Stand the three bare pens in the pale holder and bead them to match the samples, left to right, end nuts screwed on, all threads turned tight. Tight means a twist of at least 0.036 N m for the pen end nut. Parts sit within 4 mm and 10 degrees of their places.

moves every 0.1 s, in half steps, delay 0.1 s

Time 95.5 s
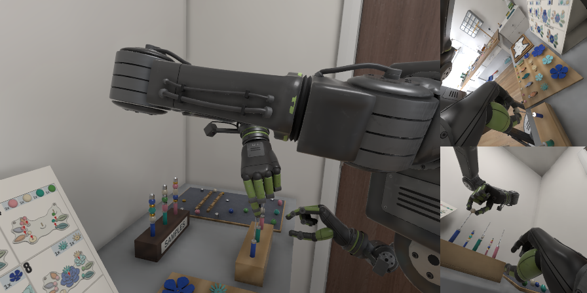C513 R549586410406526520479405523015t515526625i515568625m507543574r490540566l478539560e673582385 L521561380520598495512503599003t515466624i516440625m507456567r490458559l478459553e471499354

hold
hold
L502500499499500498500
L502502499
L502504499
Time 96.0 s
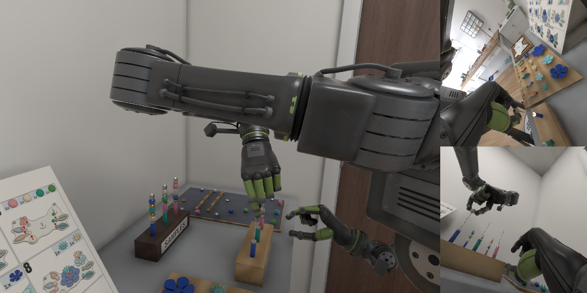C513 R549586410406526520479405523015t515526625i515568625m507543574r490540566l478539560e673582385 L521561380520598494512503599003t515466624i516440625m507456567r490458559l478459553e471499354

L502506499
Le502496503
hold
L503498498
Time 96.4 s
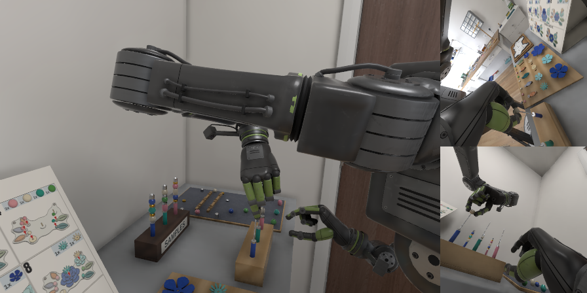C513 R549586410406526520479405523015t515526625i515568625m507543574r490540566l478539560e673583385 L520562380520598494512504599002t516465624i516441625m507456567r490458559l478459553e471499354

hold
hold
L502504499
L502512499
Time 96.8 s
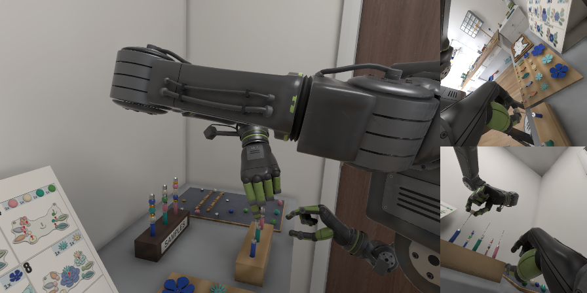C513 R549586410406526520479405523015t515526625i515568625m507543574r490540566l478539560e673583385 L521563379520598494512503599001t516465624i516442625m507456567r490458559l478459553e471499354

L502516499
L502516499
L503510498
L503504498
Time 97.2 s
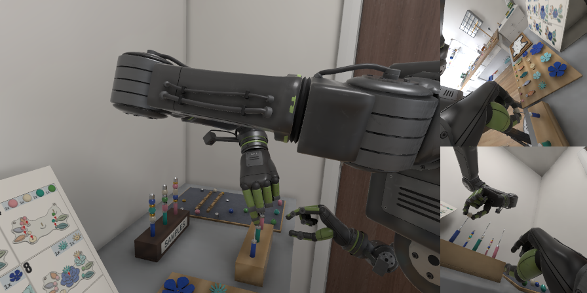C513 R549586410406526520479405523015t515526625i515568625m507543574r490540566l478539560e673583385 L520566379520598494512504599002t516465624i516441625m507456567r490458559l478459553e471501354

hold
hold
hold
Lt500497499i500503499
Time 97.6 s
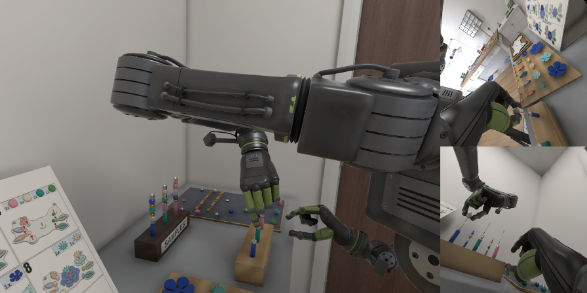C513 R549586410406526520479405523015t515526625i515568625m507543574r490540566l478539560e673583385 L520567379520598494512503599003t516466624i516441625m507456567r490458559l478459553e471501354

Lt500499500i500501500
Lt500502500i500498500
Lt500504500i500496500
Lt500505500i500494500m500500502r500500502l500500501
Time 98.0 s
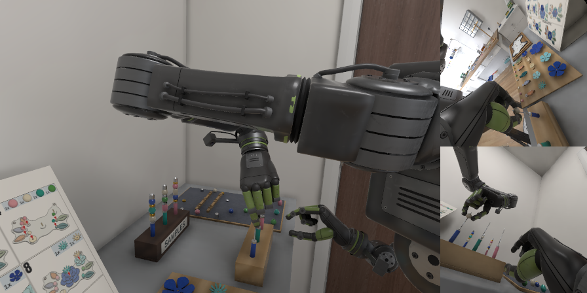C513 R549586410406526520479405523015t515526625i515568625m507543574r490540566l478539560e673583385 L520567379520598494512503599006t516468624i516439625m507456567r490458559l478459553e471501354

L503498500t499505500i499495500r500501504l500501504
Lm499499503r500501505
Lm499500502r500501504l500500503
Lm500500502l501500502
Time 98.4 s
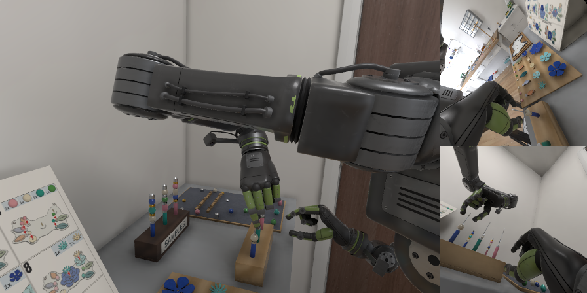C513 R549586410406526520479405523015t515526625i515568625m507543574r490540566l478539560e673583385 L521567380520598494512503599014t515473624i515434625m506455569r490459563l478460557e471501355

Lm500500502r500500502
L502492499m500500502
L502486499m500500502l500501501
L503472498m500500502
L503452498
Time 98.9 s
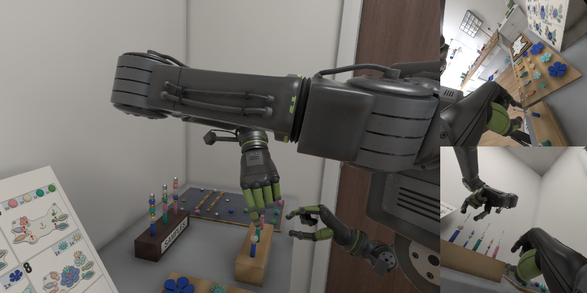C513 R549586410406526520479405523015t515526625i515568625m507543574r490540566l478539560e673583385 L520565380520598494512503599014t515473624i515434625m506456572r490460566l479460559e471501354

L502448499498500501500m500500502
L503464500e502478499
L503480500m500501501
hold
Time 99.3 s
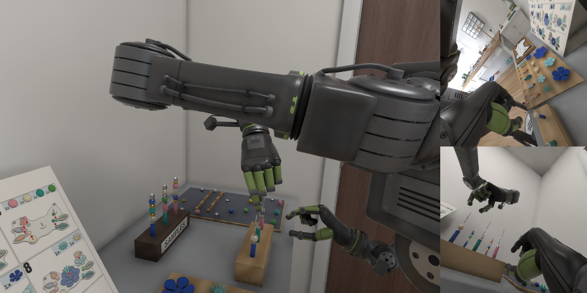C513 R549586410406526520479405523015t515526625i515568625m507543574r490540566l478539560e673582385 L521556379520598494512504599014t515473624i515434625m506456574r490460566l478461559e472497353

hold
hold
Lt500501501i500498501
Lt500509502i499488502
Lt500522502i499476502
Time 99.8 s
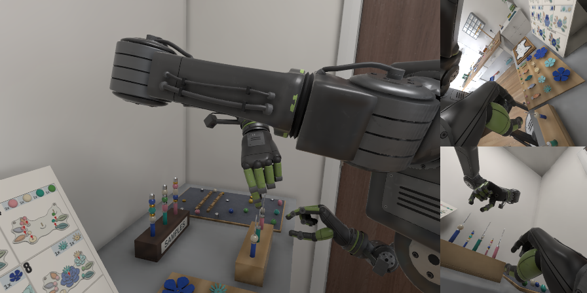C513 R549586410406526520479405523015t515526625i515568625m507543574r490540566l478539560e673582385 L521556380520598493512504599015t515474625i515432626m506457574r490460566l478461559e472496353

Lt500531499i500467498
Lt500530496i501473496
Lt500519496
hold
